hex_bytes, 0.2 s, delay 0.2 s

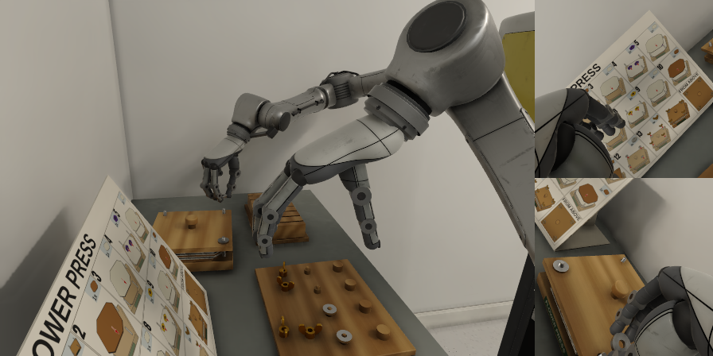R -109 335 821, 0 100 0, -76 0 -65, 16, tips 16 34 134, 26 64 135, 6 67 135, -12 46 60. L 63 196 357, 0 100 0, 100 0 5, 104, tips 9 10 133, 25 -112 135, 6 -113 135, -11 -113 131. Base. Camera 454, 1 33 94, 100 -2 0

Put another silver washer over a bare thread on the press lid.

80A7F58B4800800800FCF800800800800800800800800800800800800800800800800800800000800800800800800800800800800800800800800800800
